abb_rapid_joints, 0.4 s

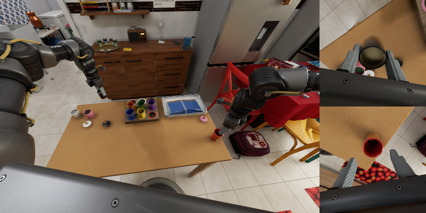R joints 110 38 -122 119 -66 4 -73, 457 -276 139, 0 0 -100, 87 -49 0, 66. L joints 103 41 -122 60 -74 20 80, 605 486 148, 0 0 -100, -50 -87 0, 48. Torso joints 741. Base. Camera 127 13 633, 64 10 -76, 15 -99 0
T_ROB_R: MoveAbsJ [109.6,38.5,-121.7,119.5,-66.0,4.4,-73.0], vmax, fine, tool0;
T_ROB_R: g_MoveTo 66.0;
T_ROB_L: MoveAbsJ [102.8,40.8,-121.8,60.1,-74.4,20.1,79.6], vmax, fine, tool0;
T_ROB_L: g_MoveTo 47.7;
Set_torso [741.0];
Set_base [0.0,0.0,0.0];

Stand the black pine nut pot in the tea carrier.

T_ROB_L: MoveAbsJ [101.8,34.3,-118.5,62.5,-75.1,18.8,88.4], vmax, fine, tool0;
T_ROB_L: g_MoveTo 42.2;
